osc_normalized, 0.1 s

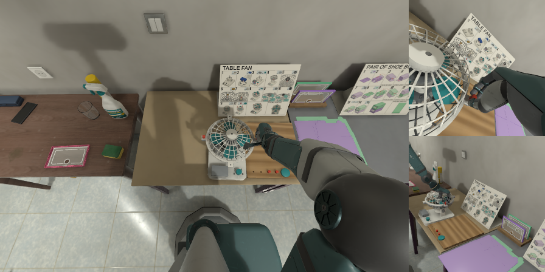R 187 545 191, 3 4 -100, 23 97 4, 6, tips 15 36 124, 22 58 125, 4 55 125. Base. Head 90 65. Camera -60 233 884, 0 42 -91, 100 0 0

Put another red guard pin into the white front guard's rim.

[0.000, 0.000, -0.013, 0.000, 0.000, 0.000, 1.00, 0.000, 0.000, 0.000, 0.000, 0.000, 0.000, 0.000, 0.000, 0.000, 0.000, 0.000, 0.000, 0.000, 0.000]
